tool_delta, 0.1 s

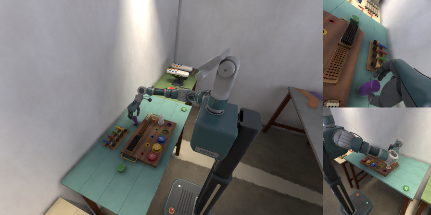R -185 859 898, -1 100 -1, -67 -1 -74, 40, tips 15 19 124, 24 74 125, 6 74 125, -9 40 66, -21 39 60. Base. Camera 1754, 2 64 76, 100 -3 0

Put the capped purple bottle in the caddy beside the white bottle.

R500500500500500500497t500503500i500498500m500497500r500500500l500500500 B500500500
